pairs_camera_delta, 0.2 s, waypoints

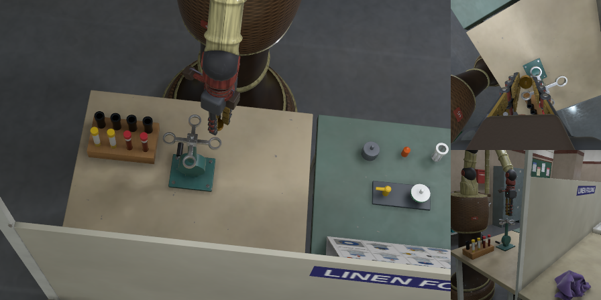R -19 -68 1859, -3 44 90, -48 78 -40, 28. Camera 1908, 4 -43 -90

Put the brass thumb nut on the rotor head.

position x=-32 y=+5 z=-22 rotation rx=+0.7 ry=-4.2 rz=-7.9 grip=-11
